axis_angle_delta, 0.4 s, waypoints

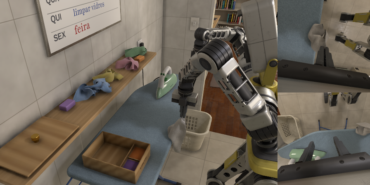R 320 -261 1112, 0 0 -100, -11 99 0, 58. L 344 19 1003, 0 0 -100, -100 9 0, 2. Base. Camera 236 941 1653, 30 -81 -50, -94 -33 -2

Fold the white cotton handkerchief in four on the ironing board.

right position: 0.0 0.0 0.0
left position: 0.4 0.0 -2.1; rotation: -0.60 -0.27 -0.75 0.4; gripper: 0.5
